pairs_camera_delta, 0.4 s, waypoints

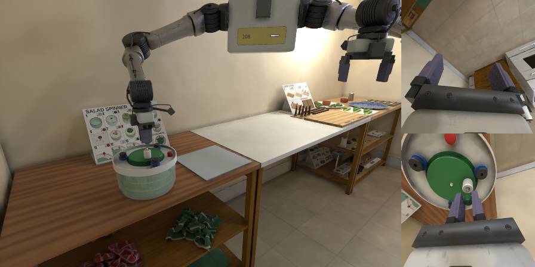R -203 17 794, 1 95 32, 45 28 -85, 17. L 477 -166 632, 1 95 32, 98 4 -17, 94. Base. Camera 498, -1 -95 -32

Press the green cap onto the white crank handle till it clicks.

R: position x=+0 y=+28 z=+12 rotation rx=-0.2 ry=+0.2 rz=+0.4 grip=-17 | L: position x=+0 y=+0 z=+0 | base forward=+0 left=+0 turn_left=+0.1
